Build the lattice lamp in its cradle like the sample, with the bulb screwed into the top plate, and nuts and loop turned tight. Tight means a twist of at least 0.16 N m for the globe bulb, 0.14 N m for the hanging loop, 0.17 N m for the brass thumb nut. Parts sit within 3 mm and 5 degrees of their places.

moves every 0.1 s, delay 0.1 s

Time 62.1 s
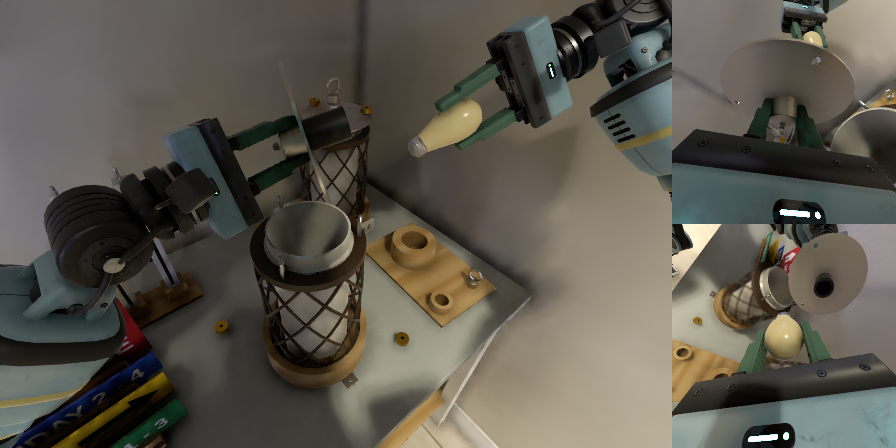C540 R538540353415550483448415509047e609560306 L493541344576490564529593480033e409595266 E488541

R489483498511493514500
R488484498511494514500
R487487497511494513500
R486490496511495512500
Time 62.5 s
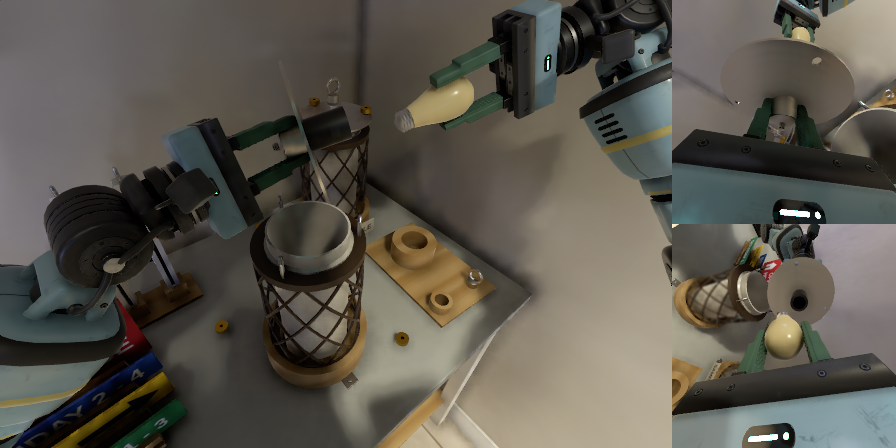C540 R534534352409537482464407491047e606563307 L493541344576490564529593480033e409595266 E488541

R485494496509496511500
R485497497507497508500
R486500497504499504500
R488502497501500502500
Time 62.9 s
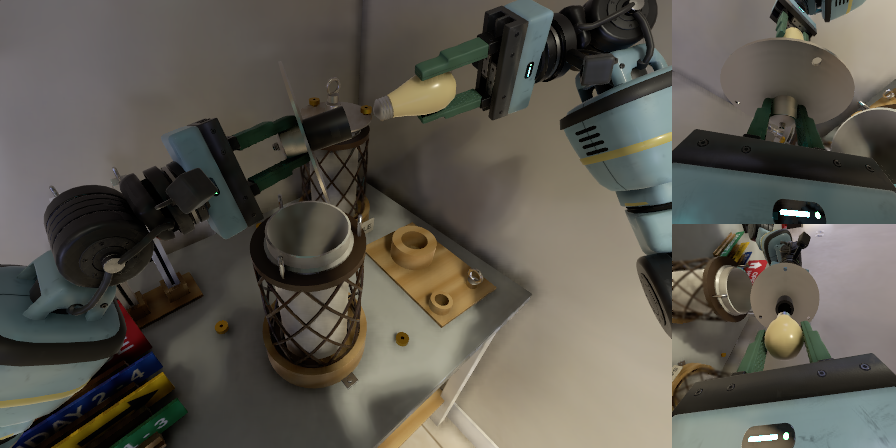C540 R527531350406526480478405478047e603568308 L493541344576490564529593480033e409595266 E488541

R493502498
R498501499
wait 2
R499500499502499500500
R498501499504499500500
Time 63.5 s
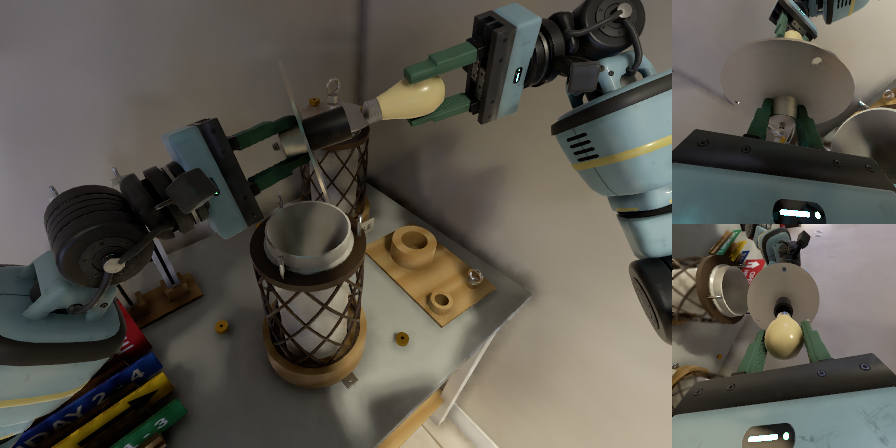C540 R525532350405525481479405478047e601569308 L493541344576490564529593480033e409595266 E488541

R497501498508498501500
R496501497512497503500
R495501497514496503500
R495502498515496503500
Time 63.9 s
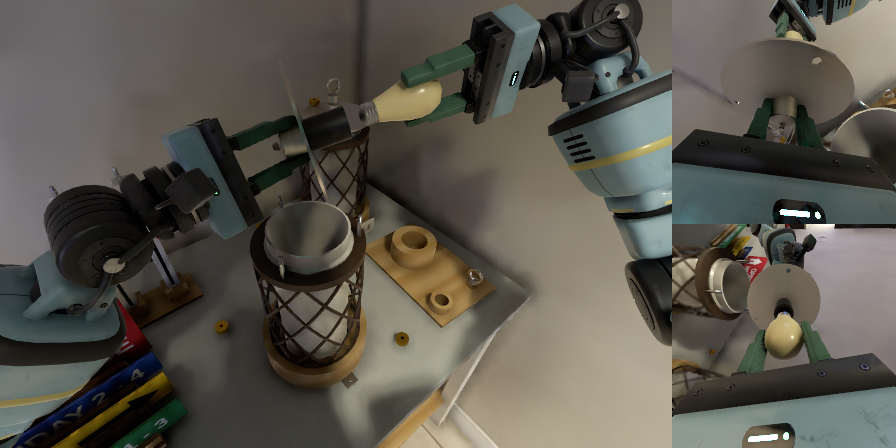C540 R524532349405526481482408466047e600570308 L493541344576490564529593480033e409595266 E488541

R495501498513497503500
R496501498509498502500
R496501498505498501500
R496501499
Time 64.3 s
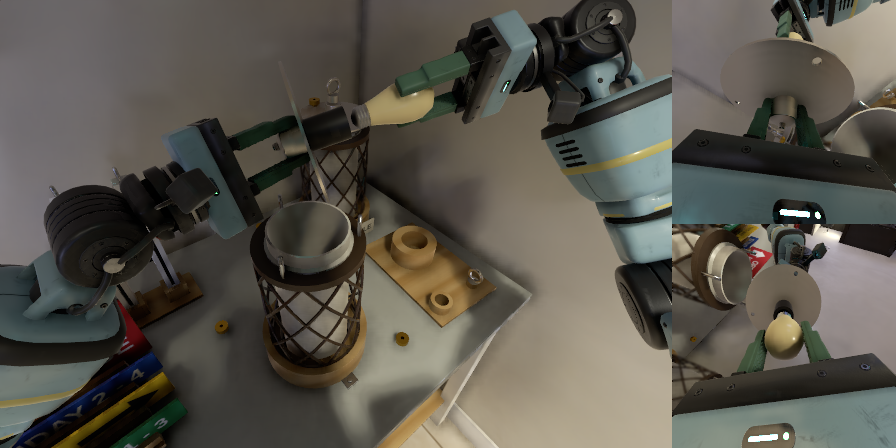C540 R521533348405526481487415448047e599572308 L493541344576490564529593480033e409595266 E488541

R494502499501500500500
R493502498
R493502498
R495501499496501499500
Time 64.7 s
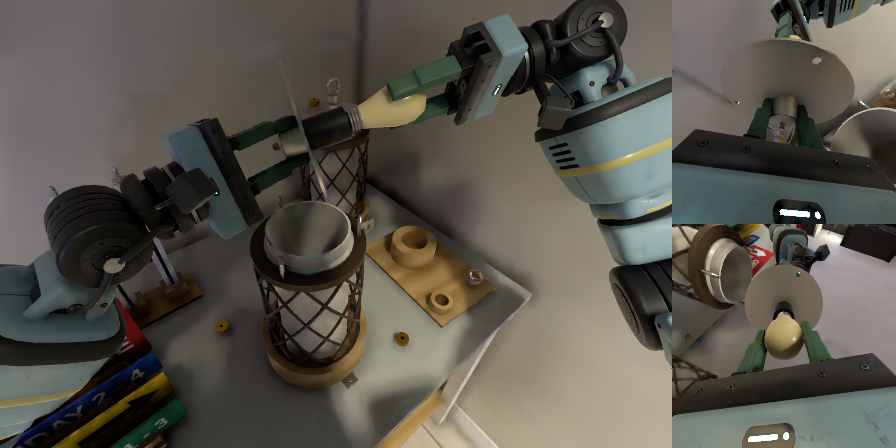C540 R519534348405526481488417446047e598573308 L493541344576490564529593480033e409595266 E488541

R497501499478506496500
R499500499459511492500
R500500499450514490500
R500500500449514489500e513489498
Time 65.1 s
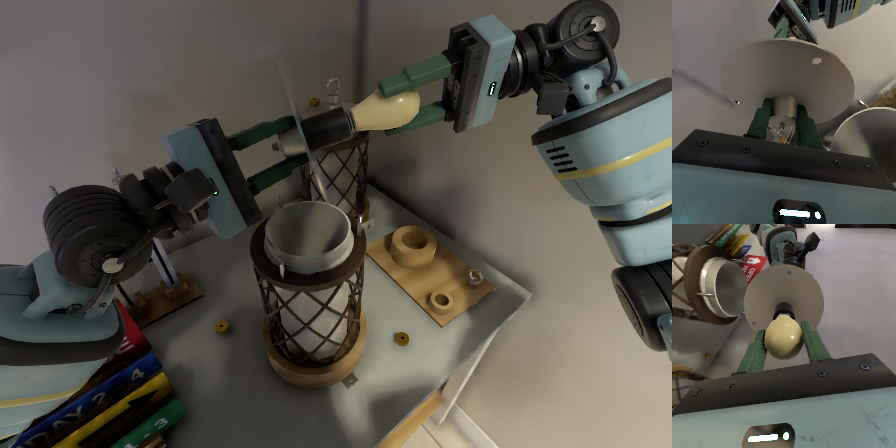C540 R518534347405526481479405477047e599572308 L493541344576490564529593480033e409595266 E488541

R499500500449514489500
R499500500448514488500
R499501499448514488500
R500501499449513489500
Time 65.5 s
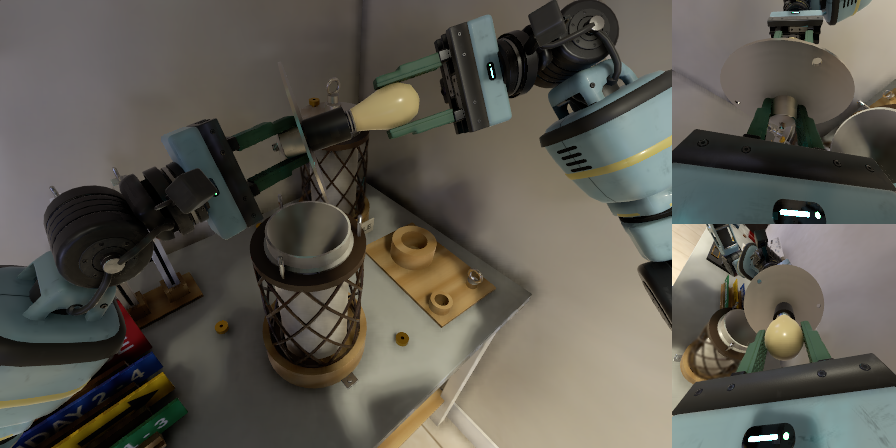C540 R517534348405525481469429563047e605567307 L493541344576490565530593480033e409595266 E488541

R500501499449513489500 L500499500500500500500
R500501499448513488500
R499500499448513488500
R499500499449513489500
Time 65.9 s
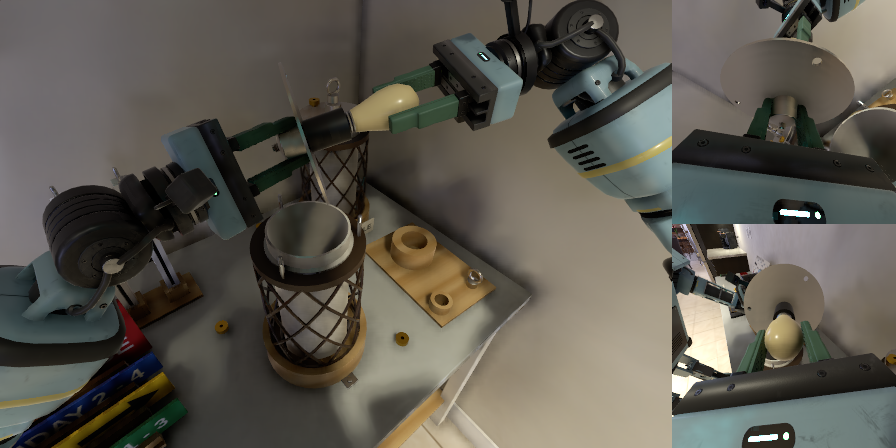C540 R517534348405525482479490597047e608563306 L493541344576491564529593479033e409595266 E488541

R500500499448513489500
R500500499448514489500e510486497
R500500499449514489500
R500500499449514490500
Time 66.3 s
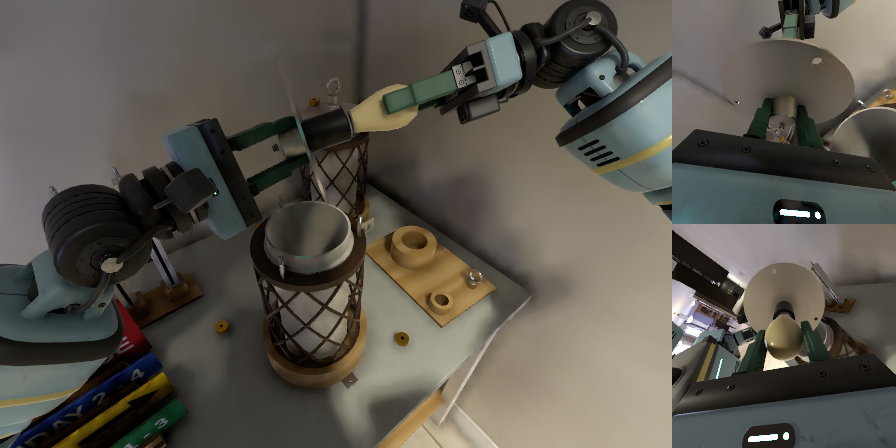C540 R517534348405526482503564577047e612558305 L493541344576491564529593479033e408595266 E488541

R499500499448514490500
R499500499448514489500
R500500499449514489500
R500501500449514489500 L501499500
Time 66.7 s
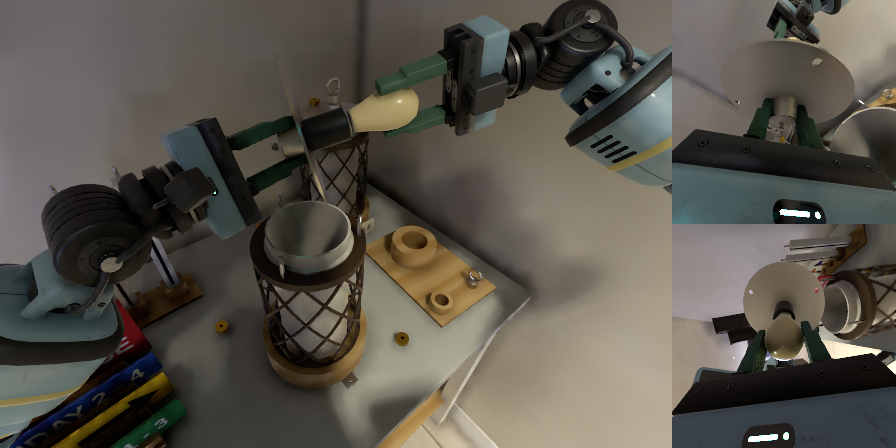C540 R517534347405526482526596497047e616552304 L492541344576490564529593479033e408595266 E488541

R500501500448513489500
R499501500448513488500e504484498
R499501499448513488500
R500500498449513488500
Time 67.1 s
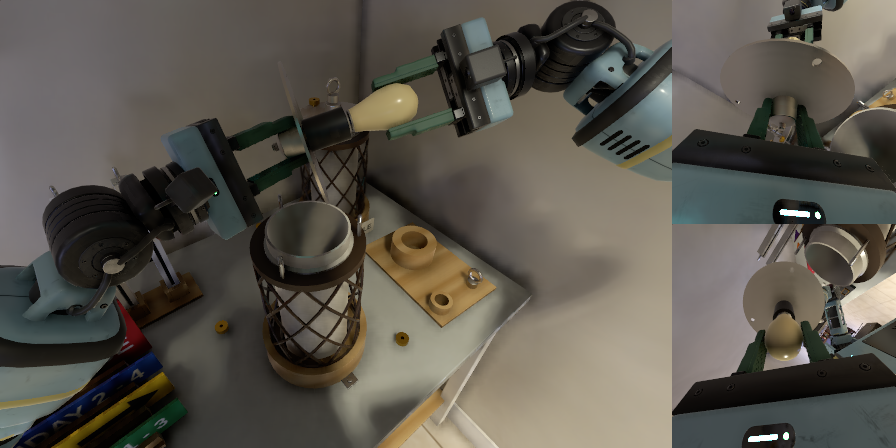C540 R517534348405525482531567433047e617547303 L493541344576490565530593479033e409595266 E488541

R500501499449513488500
R499500499450512489500
R499500499459510491500
R499500499471507493500
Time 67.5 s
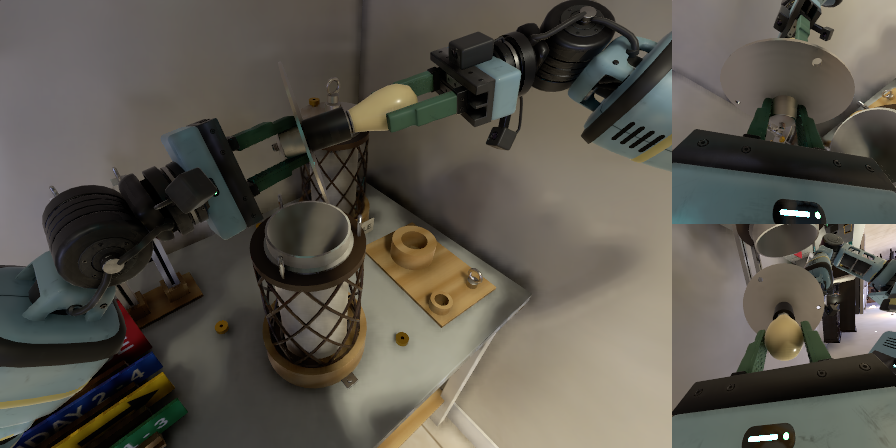C540 R517534348405526482515487402047e619541302 L493541344576491565529593479033e409595266 E488541

R500500499484504497500
R500500499494501499500
hold
hold
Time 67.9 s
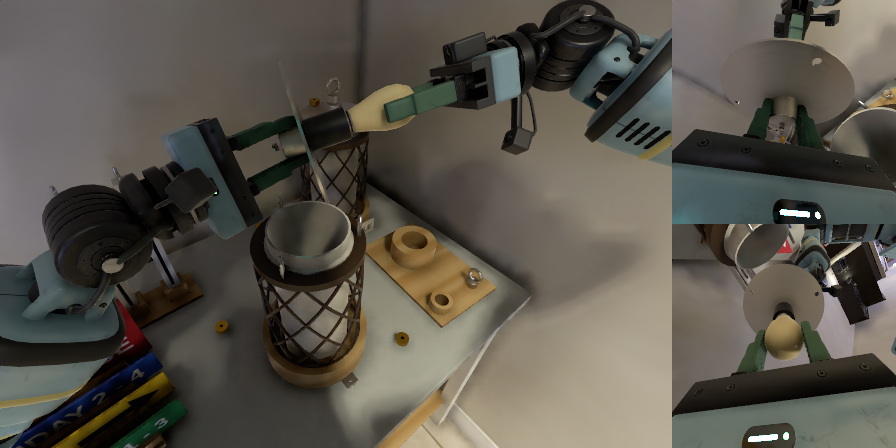C540 R517534347405526482509467406047e619540302 L493541344576491564529593479033e409595266 E488541

R499500499522493505511
R499500499544487509500
R499500499551485511500
R500500500551486512500
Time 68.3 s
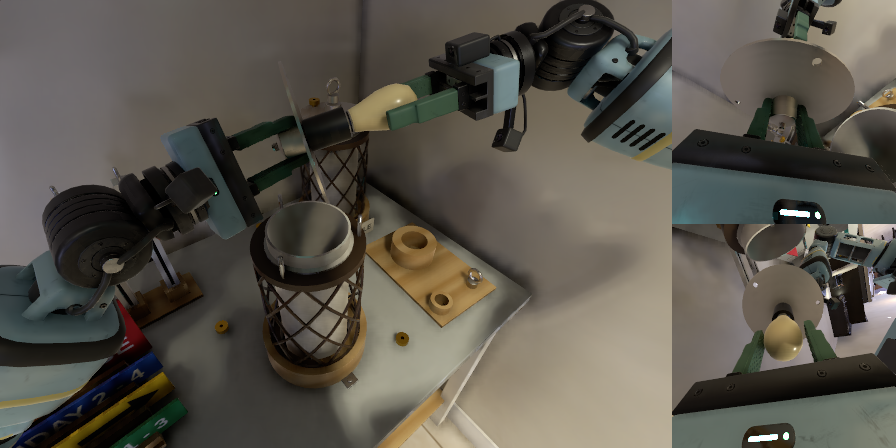C540 R517534347405527481522509403058e618544303 L493541344576490565529593479033e409595266 E488541

R501500500551486511500e498510501
R500500500551486511500
R500499500551486511500
R500500500551486511500
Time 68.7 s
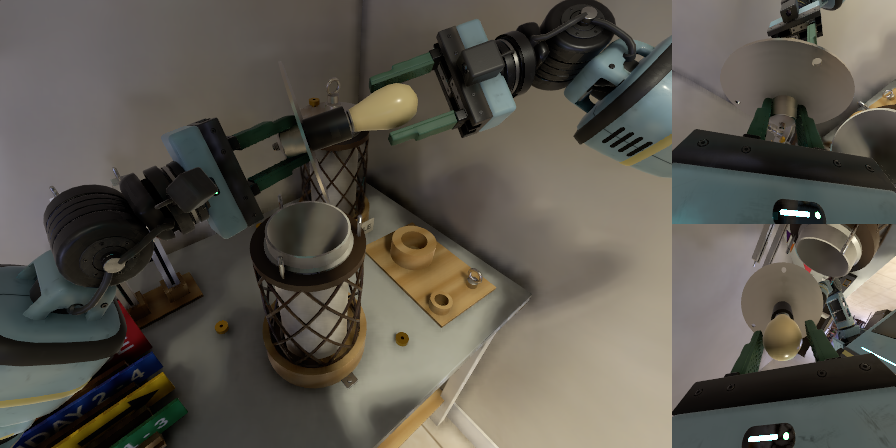C540 R517535347405526481532571437058e617548303 L493541344576490564529593480033e409595266 E488541

R500499500552486511500
R500500500552486511500
R500500500551486511500
R500500500551486511500e495510502
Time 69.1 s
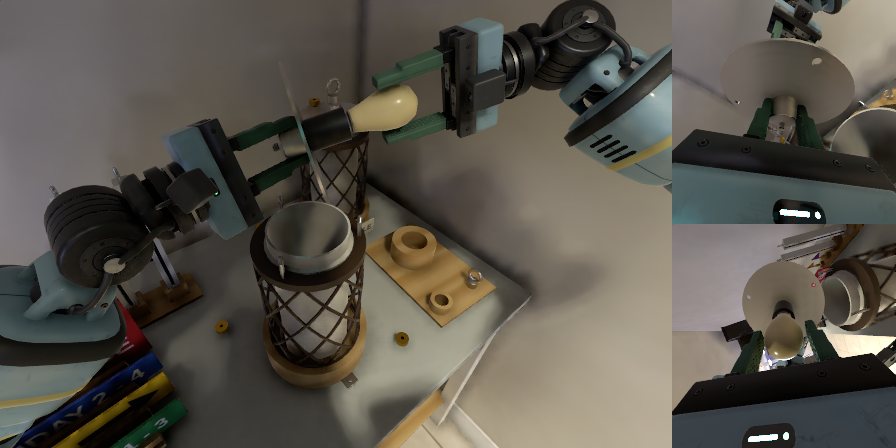C540 R517534347405526481524596513058e614554304 L493541344576490565529593479033e409595266 E488541

R500500500551486511500
R500500500552486511500
R500500500552486511500
R500500499551486511500
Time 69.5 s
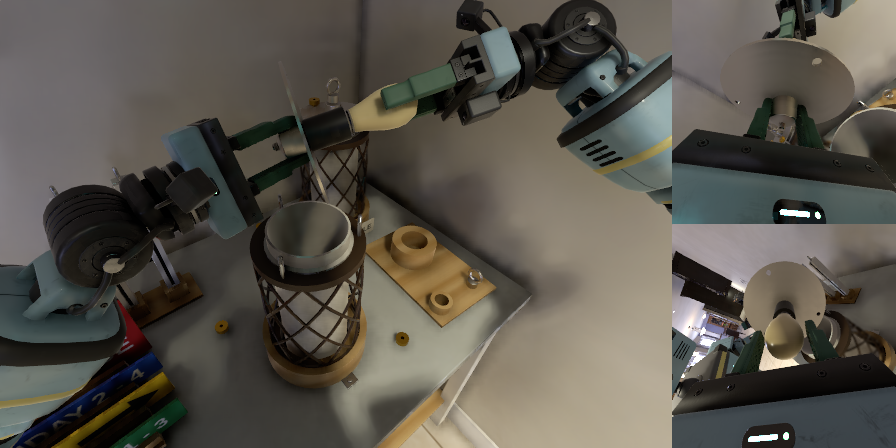C540 R517534347405526482501560580058e612558305 L493541344576490565529593479033e409595266 E488541

R499500499551485511500
R500500500551485511500
R500500500551486511500e492508502
R500499500552486511500
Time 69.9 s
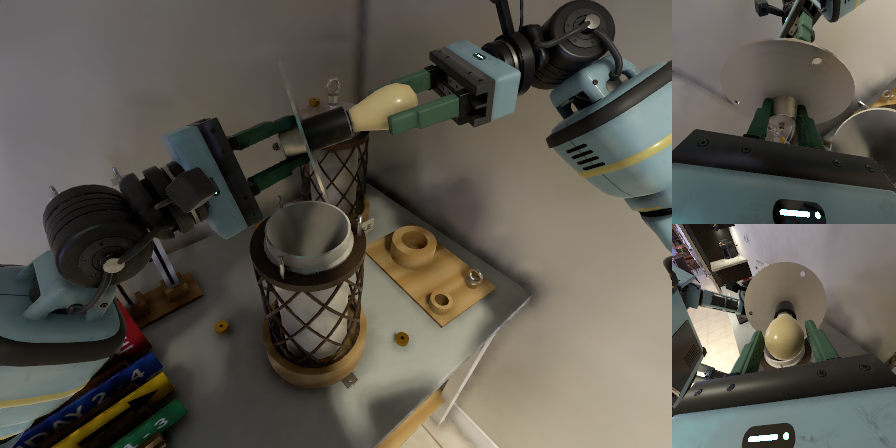C540 R517535347405525481476485596058e607564306 L493541344576490565529593479033e409595266 E488541

R500499499552486511500
R500500500551486511500
R500500500551486511500
R500500500552486511500
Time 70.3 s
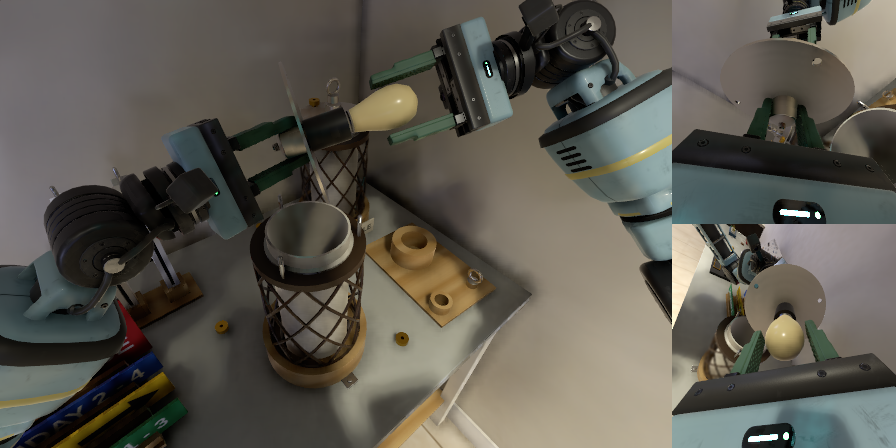C540 R517535347405525481468419550058e603568307 L493541344576490565529593479033e409595266 E488541

R500500500552486511500
R499500500549486510500
R500500500540489508500
R500500500526493505485
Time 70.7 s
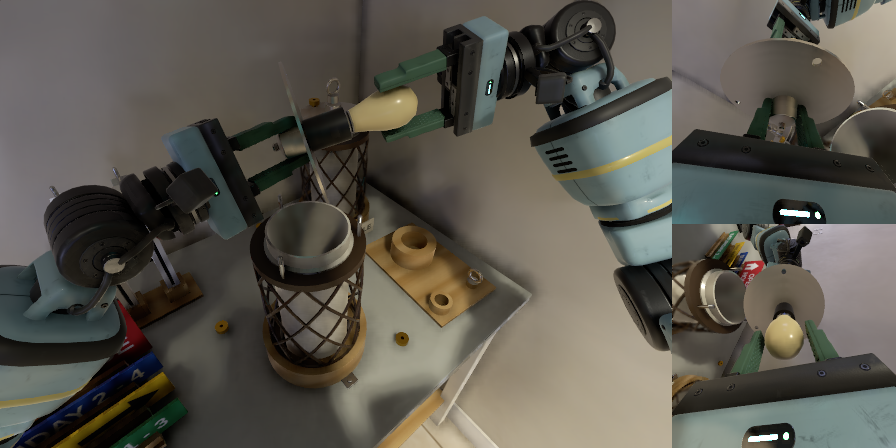C540 R517535347405526481480406472058e598572308 L493541344576490565529593479033e409595266 E488541

R500500499494502499500
R500499499464510493500
R500500499451513490500
R500500500449514489500
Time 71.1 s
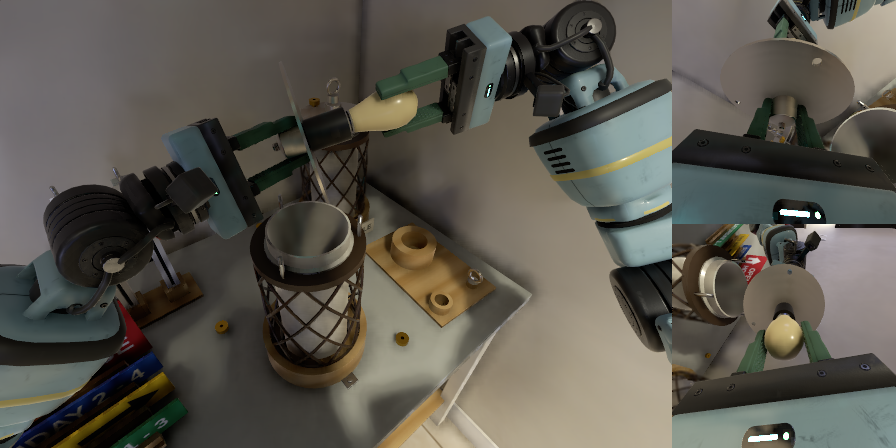C540 R517535347405526481479405477047e599572308 L493541344576491564529593479033e409595266 E488541

R499500500448514488494
R500500500448514489500
R500501499448514489500e513488498
R500501499449514488500
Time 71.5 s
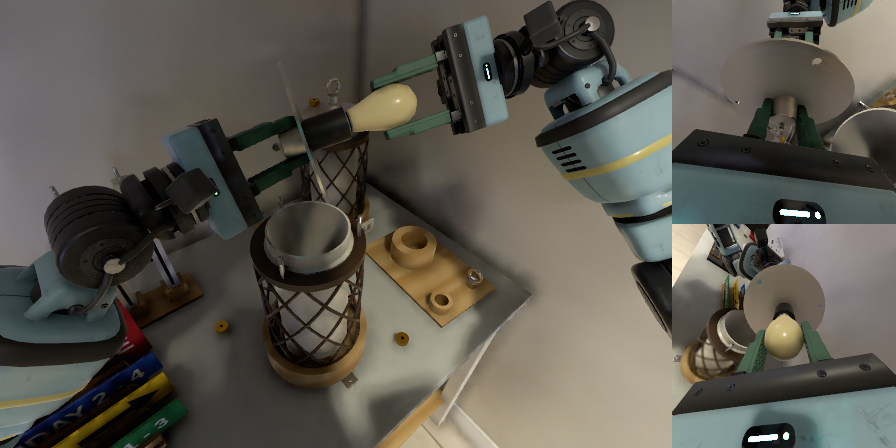C540 R517534347405525481469422554047e603569307 L493541344576490565530593479033e409595266 E488541

R500501499449513488500
R500500499448513489500
R500500499449513489500
R500500499449513489500
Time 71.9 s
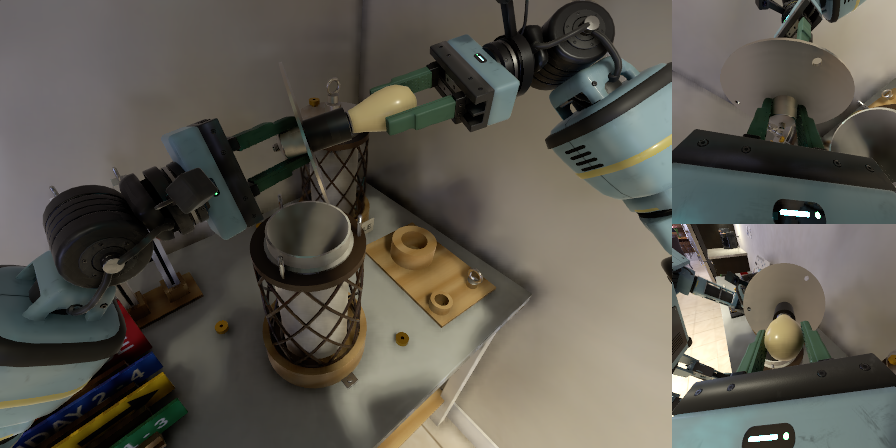C540 R517534347405525482478490597047e608563306 L493541344576491564529593479033e409595266 E488541

R500500499448514489500
R499500499448514489500
R499501499448513489500
R500501499448513489500
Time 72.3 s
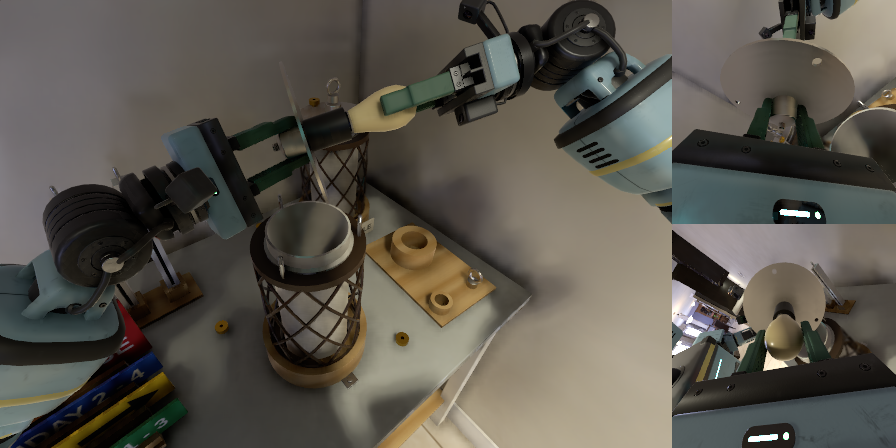C540 R516534347405525482502563577047e612559305 L493541344576491564529593479033e408595266 E488541

R500500500449514489500
R500500500449514489500e508484497
R500501500449514488500
R500501499449514488500
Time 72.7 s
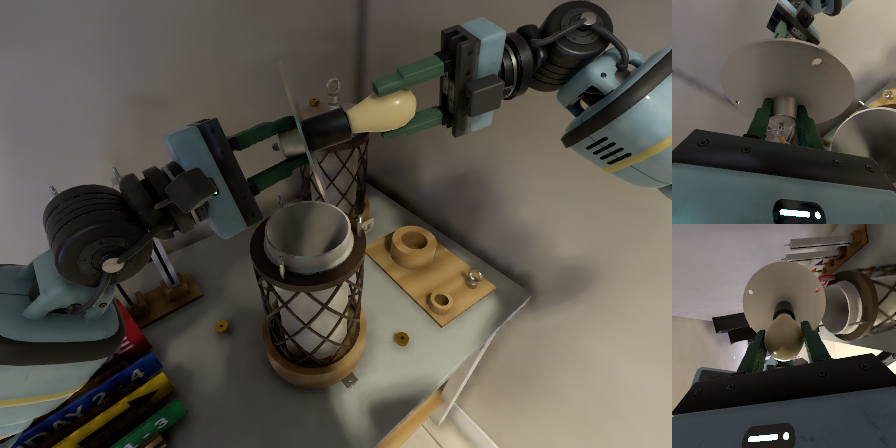C540 R516535347405525481524597507047e614553304 L493541344576491564529593479033e409595266 E488541

R500501500449514488500
R500501499448513488500
R500501499448513488500
R500501499449513488500
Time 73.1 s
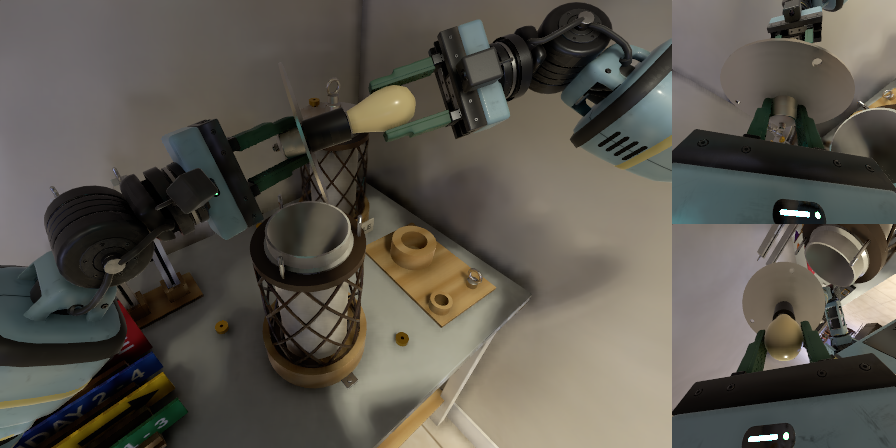C540 R516535347405525482530567433047e617548303 L493541344576490565529593479033e409595266 E488541

R499500499449513488500
R499500499450512489500
R500500499459510491500
R500500499471507493500
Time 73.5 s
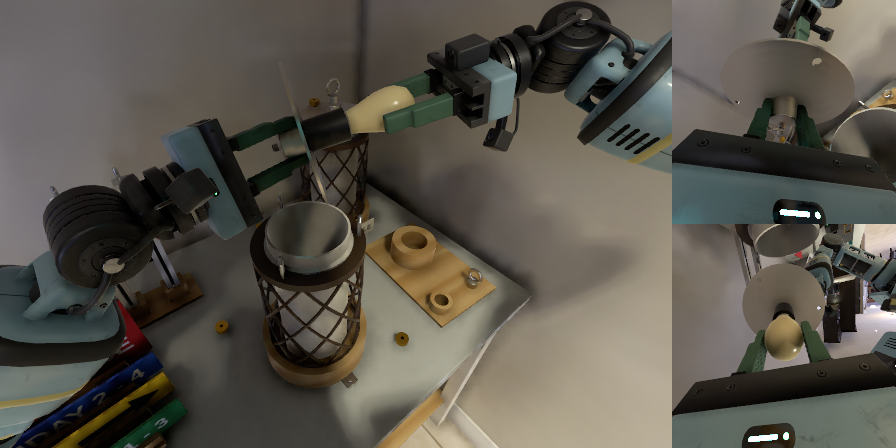C540 R516535347405526482518495402047e618543303 L493541344576491565529593479033e409595266 E488541

R500500499484504496500
hold
hold
R500500500522493505512
